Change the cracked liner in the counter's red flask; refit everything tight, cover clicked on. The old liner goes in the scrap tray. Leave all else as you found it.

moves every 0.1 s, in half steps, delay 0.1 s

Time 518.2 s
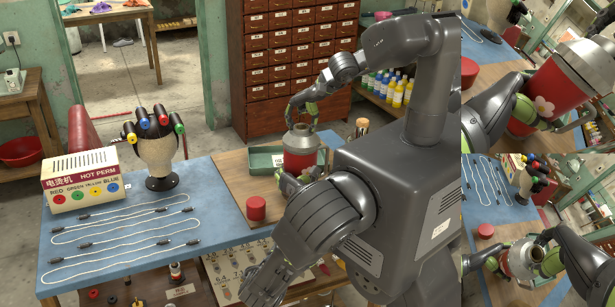C531 R541647529500600500416500554042t513518624i524574625m507576626r490543556l478542551e637587523 L542687529544521588589502455096t519512623i522393623m505397626r488397622l472396602e504686412

R499458496500522500500
R499434496500544500500e478452484
R497418496500554500500e469438478
R498410498500554498500e467438476
R487416498500542498500e461446477
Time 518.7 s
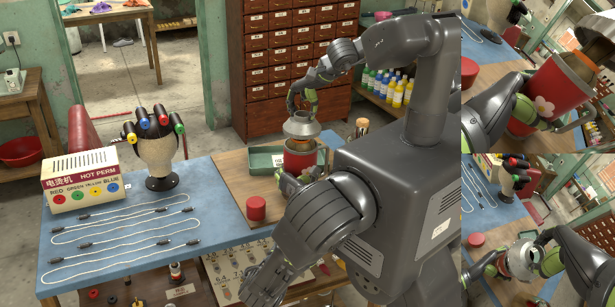C531 R541634529500600500434500575042t514518624i524574625m507576626r490543556l478542551e633578519 L542687529544521588589502455096t519512623i522393623m505397626r488397622l472396602e504686412

R471426500502526500500t505536489
R450462504502518500500
R426502507500516500500
R411544506500518498500
R407572507502520500500 Li499526505m499519500
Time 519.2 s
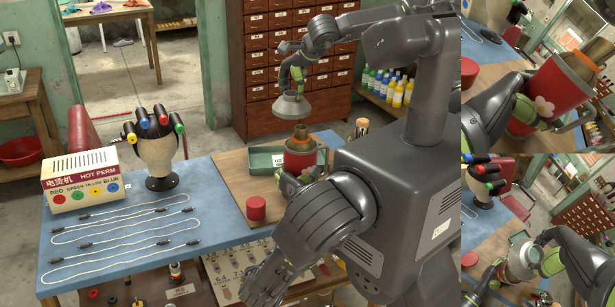C531 R531621530500600500456500590042t515517624i524575625m507575626r490543556l478542551e618568516 L542687529544521588589502455096t519512623i522393623m505397626r488397622l472396602e504686412

R411590506502522500500
R421600504502522500500e391540496
R433606503502520502500e403548493
R444610503502520502500e416570501
R460618502500522502500e428588507
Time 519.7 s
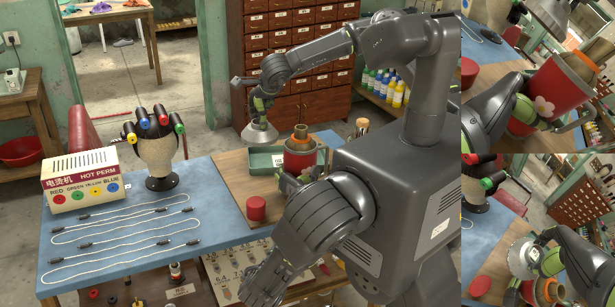C531 R508646532501600500475500597042t515517624i524575625m507575626r490543556l478542551e588577515 L541687529544521588589501455096t519512623i523393623m505397626r488397622l472396602e504686412

R472624502500522502500e437588501
R484618501502520500500e453592501
R494608499502518500500e468592503
R500586498500516502500
R502554498500510502500
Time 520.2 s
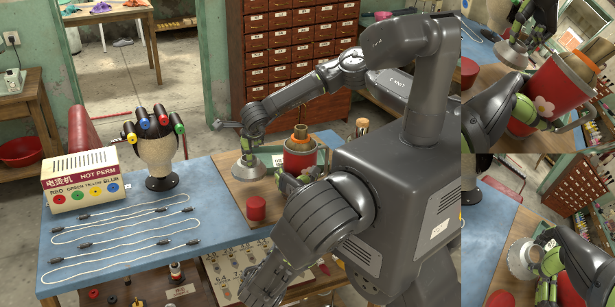C531 R500678533501600500494500600042t515517624i524575625m507575626r490543556l478542551e573601516 L541687529544521588589501455096t519511623i523393623m505397626r488397622l472396602e504686412

R502526500
R502508498502502500500t505536488
R502500498
R500498498500500500500
hold
